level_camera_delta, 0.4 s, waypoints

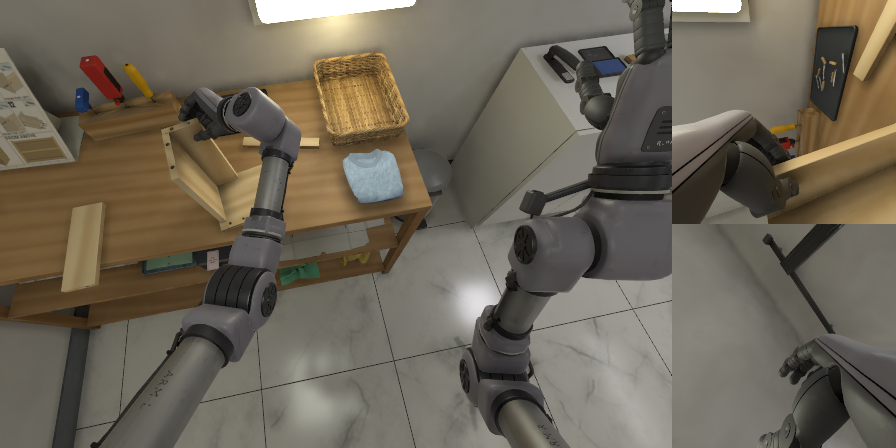R 286 198 306, 6 1 100, -14 -99 2, 68, tips 14 5 124, 24 88 126, 5 88 125, -14 88 121, -37 89 109. L -310 517 459, -81 57 -17, 20 0 -98, 8, tips 16 -35 123, 21 -59 126, 5 -57 126, -12 -56 121, -29 -52 109. Base. Head 0 66. Camera 1528, 0 91 41, 100 0 0

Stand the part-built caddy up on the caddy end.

R500501499500500500501t500500500i500499500m500500500r500500500l500500501 L519506501498501508492t506458475i498529485m500516492r500507497l500500500 B500500500
